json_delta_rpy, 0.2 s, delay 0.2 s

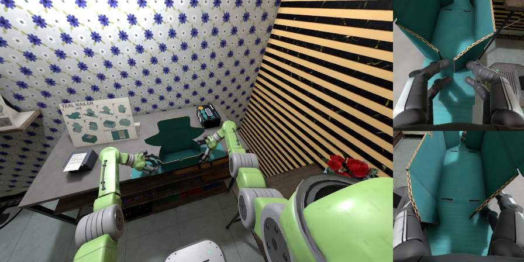R 593 -172 829, -4 76 -64, 100 7 2, 125, tips 18 -65 148, 18 76 145, -18 57 148, -18 -60 150. L 574 90 833, 5 -70 -71, -100 -7 0, 30, tips 18 21 147, 18 -24 147, -18 -22 146, -18 22 146. Base. Camera 106 -21 1528, 69 -20 -70, -28 -96 0

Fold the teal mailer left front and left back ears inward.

{"right": {"grip": 0.88}, "left": {"position": {"x": 0.3, "y": -10.2, "z": -0.9}, "grip": 0.32, "index": {"index_x": 0.0, "index_y": 1.1, "index_z": -0.1}}}
